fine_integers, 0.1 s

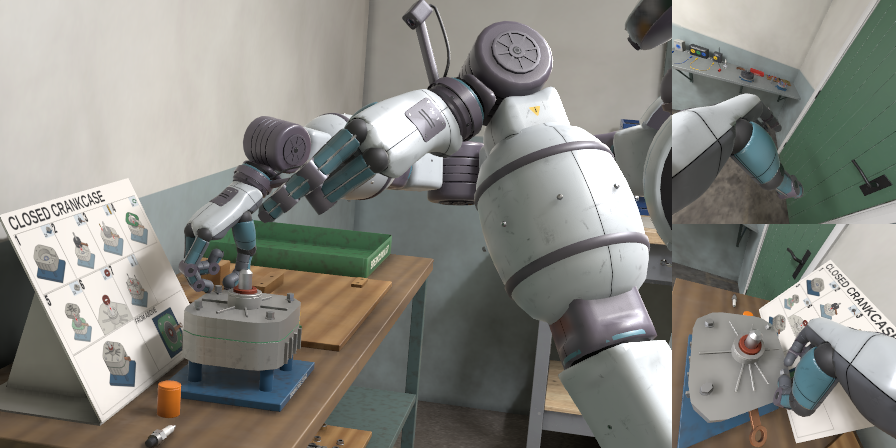R 790 28 984, 0 -1 -100, 60 80 0, 8, tips 24 38 133, 26 79 135, 9 54 92. L 532 590 1231, 79 5 -61, 9 -100 4, 68, tips 21 2 153, 21 -118 155, 9 -54 93. Base. Camera 272 1553 1380, 21 -96 -17, -97 -23 7
79017,2789,98396,10015,29749,-74,825,2432,3772,13334,2605,7886,13538,900,5387,9199,53187,58953,123114,-28089,-1475,-13893,6810,2116,245,15338,2108,-11821,15451,883,-5390,9289,0,0,0

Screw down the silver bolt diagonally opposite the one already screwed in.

79120,2948,98467,4492,31099,51,822,2393,3747,13332,2588,7889,13578,853,5389,9251,53190,58923,123162,-28084,-1475,-13892,6782,2117,153,15337,2115,-11784,15424,882,-5388,9297,4,-3,-1
